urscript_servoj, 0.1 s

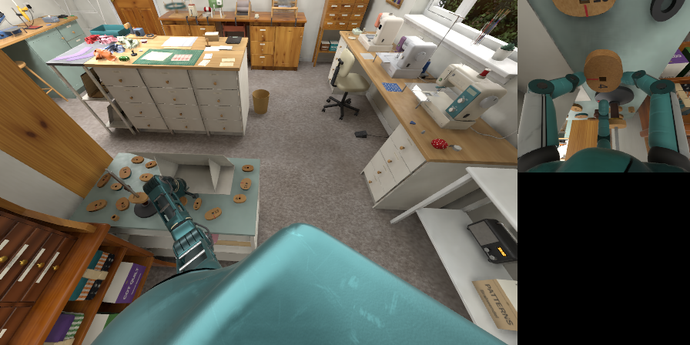R joints 14 33 65 -26 -77 -90, 629 -144 844, 37 17 -91, 5 98 20, 56, tips 0 -39 152, 33 19 152, -28 16 151. Torso joints 694. Base. Head -54 53. Camera 73 -60 1581, 35 -49 -80, -81 -58 0
servoj([0.2395, 0.5825, 1.1429, -0.4504, -1.3386, -1.5752])
rq_move(158)
set_thumb([0.000, -0.039, 0.152])
set_index([0.033, 0.019, 0.152])
set_middle([-0.028, 0.016, 0.151])
set_torso([0.694])
set_base([0.000, 0.000, 0.0000])
set_head([-0.9511, 0.9311])

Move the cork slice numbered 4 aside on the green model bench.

servoj([0.2401, 0.5834, 1.1576, -0.4476, -1.3531, -1.5832])
rq_move(184)
set_thumb([0.000, -0.035, 0.151])
set_index([0.028, 0.017, 0.151])
set_base([0.000, 0.000, 0.0002])
